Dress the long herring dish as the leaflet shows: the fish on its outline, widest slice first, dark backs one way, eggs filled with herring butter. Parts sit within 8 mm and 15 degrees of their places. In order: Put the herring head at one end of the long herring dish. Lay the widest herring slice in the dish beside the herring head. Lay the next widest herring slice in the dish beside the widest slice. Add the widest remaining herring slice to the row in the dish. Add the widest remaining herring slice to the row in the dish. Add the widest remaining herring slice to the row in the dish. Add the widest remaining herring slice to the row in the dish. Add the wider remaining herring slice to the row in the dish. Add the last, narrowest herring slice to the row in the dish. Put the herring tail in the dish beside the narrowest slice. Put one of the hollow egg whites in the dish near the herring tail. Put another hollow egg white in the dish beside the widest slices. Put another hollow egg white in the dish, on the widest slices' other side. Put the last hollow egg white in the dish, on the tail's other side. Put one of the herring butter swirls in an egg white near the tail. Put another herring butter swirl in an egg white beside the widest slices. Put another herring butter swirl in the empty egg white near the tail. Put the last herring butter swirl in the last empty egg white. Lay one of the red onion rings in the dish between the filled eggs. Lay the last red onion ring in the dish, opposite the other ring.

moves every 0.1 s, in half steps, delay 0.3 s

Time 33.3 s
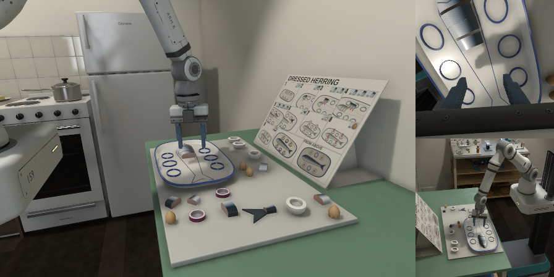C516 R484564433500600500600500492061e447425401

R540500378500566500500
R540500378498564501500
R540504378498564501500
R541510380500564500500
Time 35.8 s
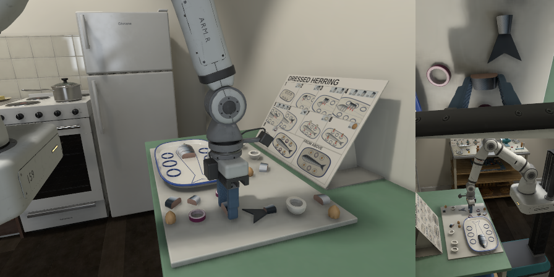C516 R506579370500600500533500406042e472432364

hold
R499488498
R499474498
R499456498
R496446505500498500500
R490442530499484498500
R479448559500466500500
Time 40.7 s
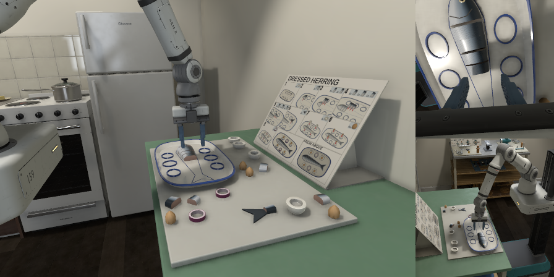C516 R485565443500600501600500509053e447428406

R586498467500594500500
R586500467500594500500
R584500465500594500500
R584502465500594500500
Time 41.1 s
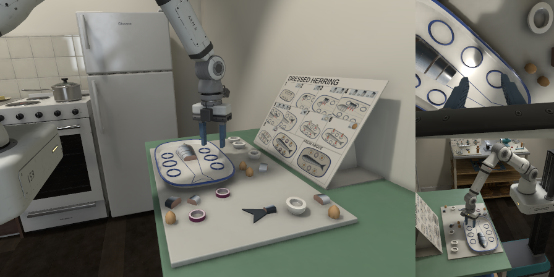C516 R502564437499600500585500447053e455431400

R586508467502594499500
R584518468500592500500
R578526470500586500500
R569528472500578500500
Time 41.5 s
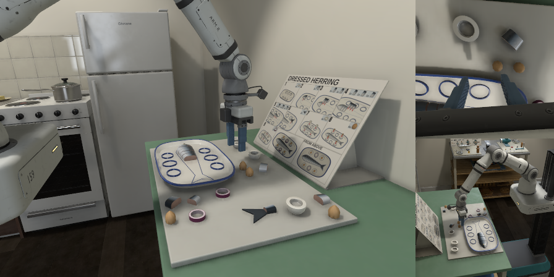C516 R521565429500600500527500404053e465439394

R553522480502558499500
R535516486502538499500
R516508495499518498500
hold
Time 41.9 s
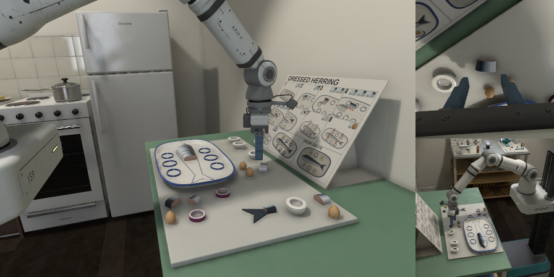C516 R535570423499600500473500404053e473449391

hold
R500498500502500499500
hold
hold
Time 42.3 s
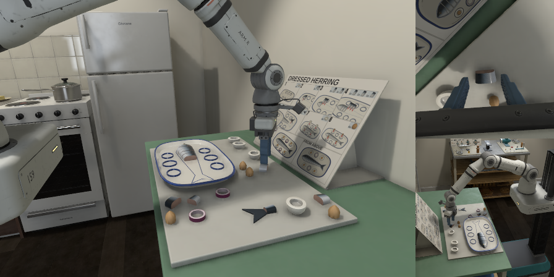C516 R537571423500600499466499406053e474450391

R499510498
R499522498
R500536497
R502538499500500500483
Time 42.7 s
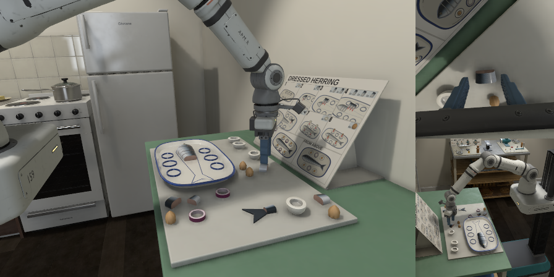C516 R538572423500600500465500406053e474450390

R499530498
R500514500
R497506500
hold
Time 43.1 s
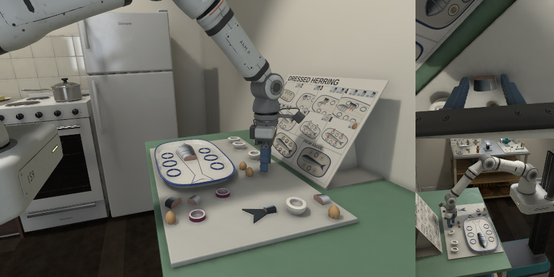C516 R538578422500600500465500406049e476454391

hold
hold
R500502500
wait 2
R500490500
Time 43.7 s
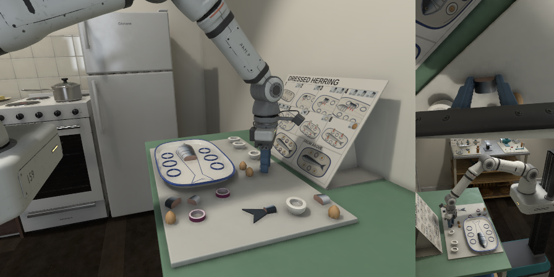C516 R538579422500600500465500406037e476455391

R499474498
R499454498
R493442500500502500500
R473438508500512500500
R447446516500526500500
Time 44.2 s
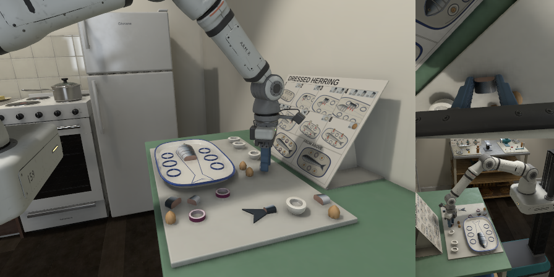C516 R537576422500600500465500406037e475452391

R415466525500540500500
R395486530501552502500
R382498533500556503500
R382500533500558503500
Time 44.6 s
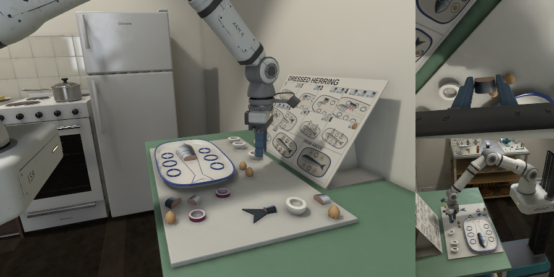C516 R533566424500600500458500409037e471443391

R382504533501558502500
R383508532501558502500
R390514531500552500500
R404520529500546500500
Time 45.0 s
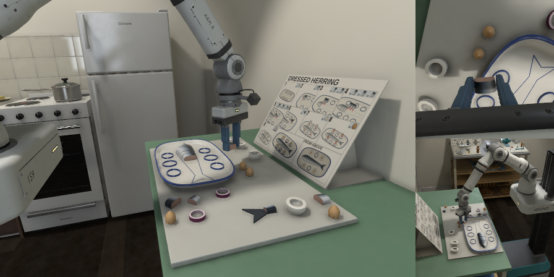C516 R507564431500600500424500435037e457431397

R429520522501536502500
R454514513501524502500
R478506504501512502500
R491502502
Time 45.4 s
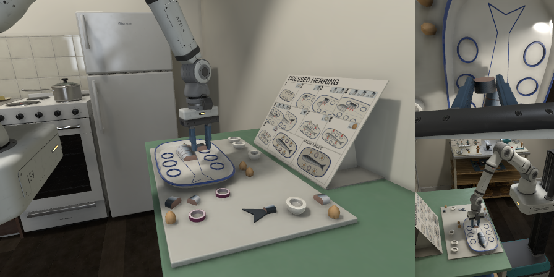C516 R488566436501600500407501462037e450428402

hold
hold
hold
R500512500
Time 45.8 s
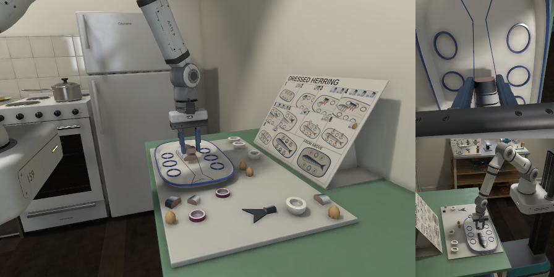C516 R482568438500600500404500473037e448428404

R500526500
R500534500
R500534500
R498526501
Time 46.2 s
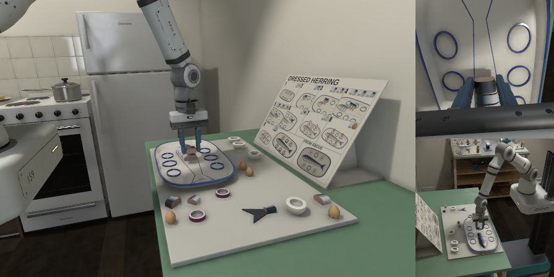C516 R482570438500600500404500473037e449430405

R499516506
R499508506
R498506504500500500514
hold
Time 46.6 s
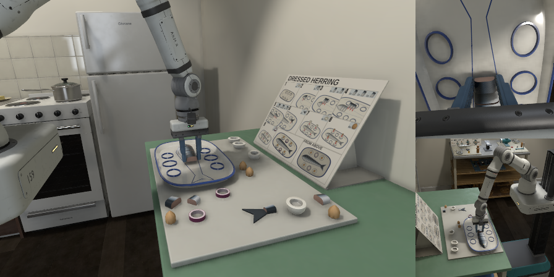C516 R482576438500600500404500473037e451434407

hold
hold
hold
hold
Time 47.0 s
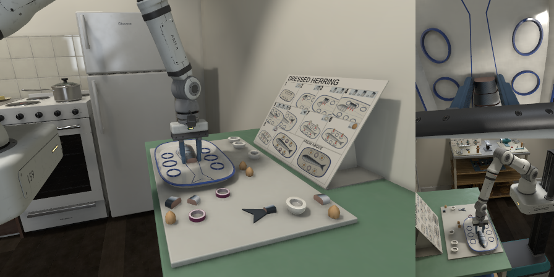C516 R482577439500600500404500473049e451435408

R500490500
R500478500
R500464500
R499456496500498500497
R495450471500490500500
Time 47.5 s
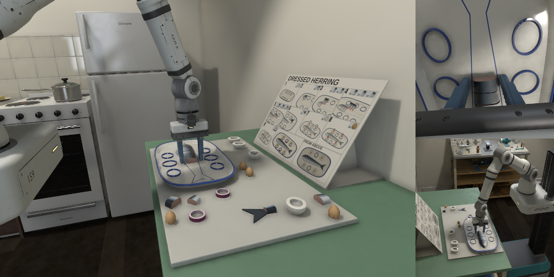C516 R482576439500600500404500473051e451434408

R492450440500480500500
R488466409499468498500
R485488385499460498500
R484502374497456500500
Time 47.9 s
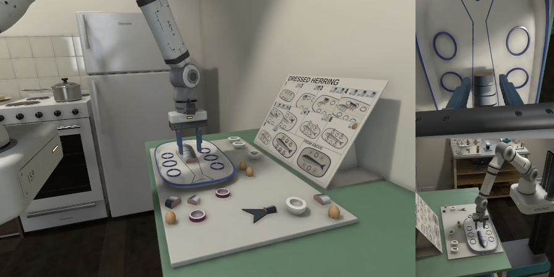C516 R481567436500600500405500469048e448428404

R485502373498456501500
R484504374498454501500
R482510375499454498500
R484522381499458498500
